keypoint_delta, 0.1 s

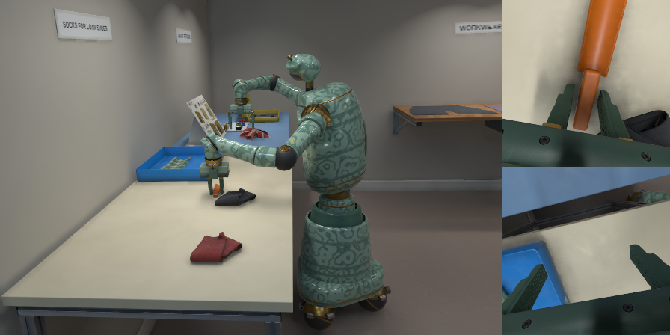R -65 404 2242, 1 100 0, 100 -1 -9, 110. L -162 553 1619, 1 99 15, 100 0 -6, 32. Base. Camera 566, -1 27 96, 100 4 0

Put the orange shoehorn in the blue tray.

R500500500 L501501501468499501531499497 B500500500
